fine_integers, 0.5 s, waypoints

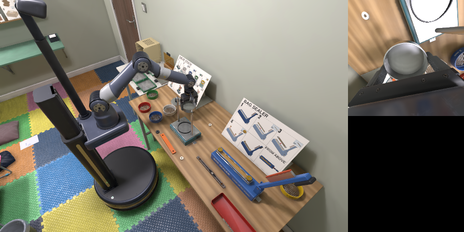R 608 -182 120, -1 1 -100, -99 13 1, 103. Base. Camera 18 -979 1051, 34 60 -72, 83 -55 -6
60790,-18170,11996,20742,-23536,-173,10336,0,0,0

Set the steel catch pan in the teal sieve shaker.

55493,-28043,10820,18077,-25624,-175,9000,16,-18,4
